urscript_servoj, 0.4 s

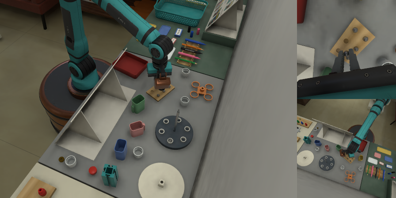R joints -1 0 112 0 67 48, 637 7 62, 1 0 -100, 73 68 1, 14. Base. Camera 1050 -690 932, -35 52 -78, 81 58 3
servoj([-0.0108, 0.0063, 1.9552, 0.0020, 1.1717, 0.8314])
rq_move(222)
set_base([0.000, 0.000, 0.0000])

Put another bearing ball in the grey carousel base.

servoj([0.1408, 0.1132, 1.7547, 0.0304, 1.2699, 0.7321])
rq_move(254)
